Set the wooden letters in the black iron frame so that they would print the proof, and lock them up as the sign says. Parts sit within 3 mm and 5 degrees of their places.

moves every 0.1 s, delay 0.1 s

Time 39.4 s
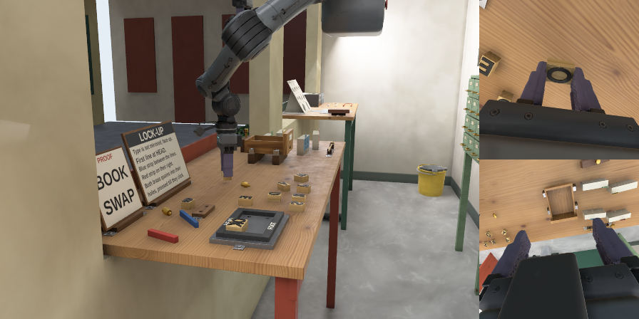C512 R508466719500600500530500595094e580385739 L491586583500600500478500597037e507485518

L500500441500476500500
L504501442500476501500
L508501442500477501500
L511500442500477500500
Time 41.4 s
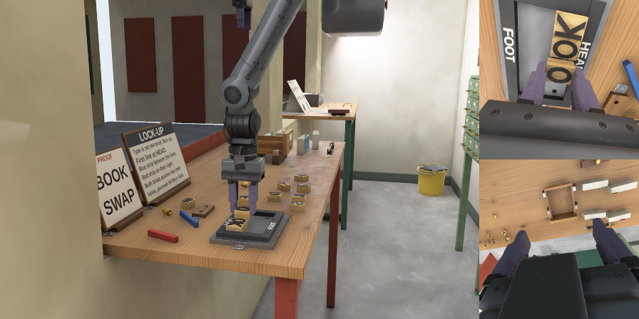C512 R508466719500600500530500595094e580384738 L503591507500600500404500529037e533456483

L498508498
L498505499
hold
L499500500500500500500
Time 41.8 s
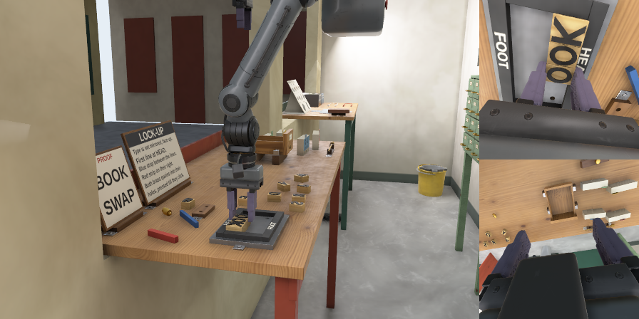C512 R508466719500600500530500595094e580384738 L502595507500600500404500529037e533460484

hold
hold
L499500500500500500510
hold
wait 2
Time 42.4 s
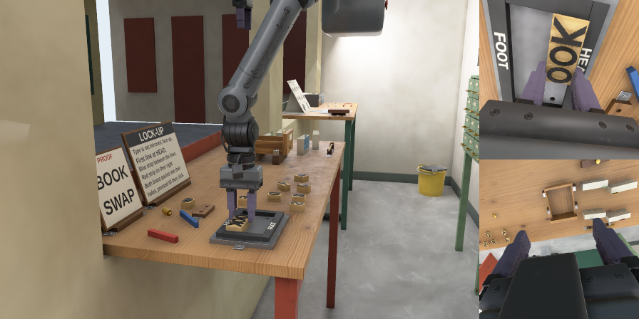C512 R508466719500600500530500595094e580384738 L502595507501600500404501529037e532460484

hold
hold
L500496500
L501489500
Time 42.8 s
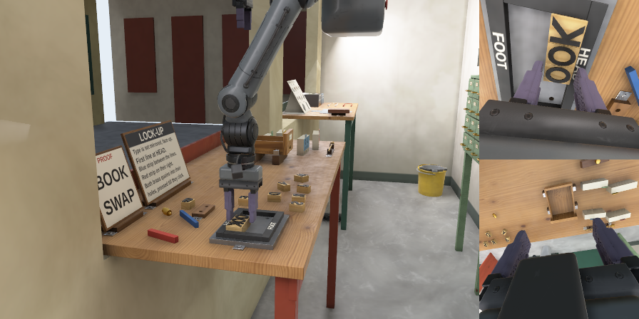C512 R508466719500600500530500595094e580384738 L502595507500600500404500529047e532460484

L498484502500497500500
L494483507500493500500
L485487517500483500503
L474495529500470500500
